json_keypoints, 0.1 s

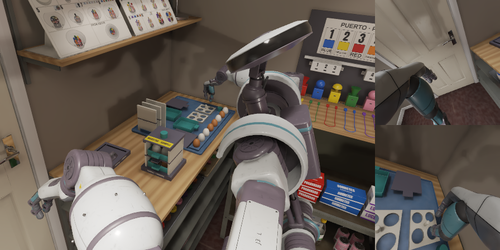R 442 -932 102, 0 -1 -100, 73 -68 0, 14, tips 22 33 153, 23 82 155, 9 54 93. L 547 417 304, 1 0 -100, -100 -1 -1, 119, tips 22 14 152, 30 -130 154, 6 -130 154. Base. Camera 99 837 931, 23 -83 -51, -95 -29 5
{"right": {"points": [442.3, -931.6, 222.3, 429.7, -920.8, 102.3, 454.7, -944.0, 102.4], "thumb": [21.5, 33.4, 153.2], "index": [23.2, 81.6, 155.1], "middle": [8.5, 54.2, 93.2]}, "left": {"points": [546.1, 417.0, 424.2, 477.8, 416.8, 303.5, 616.8, 417.6, 305.0], "thumb": [21.5, 13.6, 151.9], "index": [29.9, -129.6, 153.6], "middle": [5.8, -130.2, 154.5]}, "base": [0.0, 0.0, 0.000]}

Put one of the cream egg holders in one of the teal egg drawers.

{"right": {"points": [443.0, -930.8, 221.5, 430.5, -920.3, 101.4, 455.6, -943.5, 101.7], "thumb": [21.6, 33.3, 153.2], "index": [23.0, 81.9, 155.2], "middle": [8.5, 53.6, 92.8]}, "left": {"points": [545.9, 417.0, 424.3, 477.7, 416.8, 303.6, 616.6, 417.7, 305.0]}, "base": [-0.1, 0.1, 0.000]}
